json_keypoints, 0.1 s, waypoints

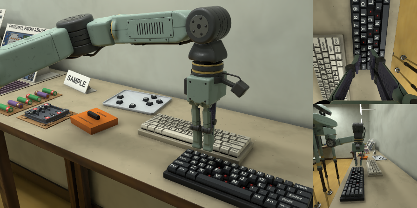R 673 -280 87, -3 -6 -100, -96 -26 4, 21. Base. Camera 190 -694 436, 59 71 -39, 77 -64 -1
{"arm": {"points": [676.5, -272.9, 207.0, 693.3, -274.9, 86.5, 653.6, -285.6, 88.1]}, "base": [0.0, 0.0, 0.000]}

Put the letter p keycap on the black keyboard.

{"arm": {"points": [677.1, -156.9, 209.4, 737.1, -170.2, 104.2, 698.6, -181.4, 92.0]}, "base": [0.0, -0.1, 0.000]}
